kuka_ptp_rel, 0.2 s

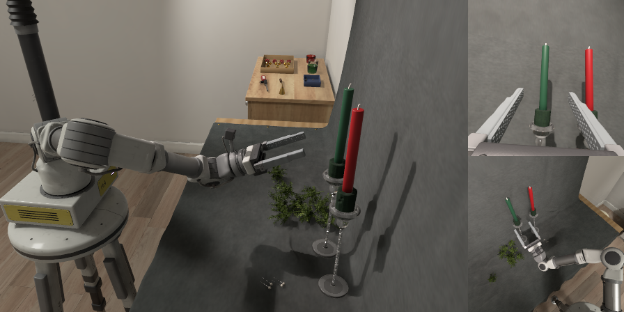R joints 49 67 62 115 -26 -81 134, 670 -26 319, 91 -4 41, -4 -100 0, 80. Torso joints 265. Camera 625 -811 729, -12 86 -50, 99 14 -1

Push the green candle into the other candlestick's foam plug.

; hold
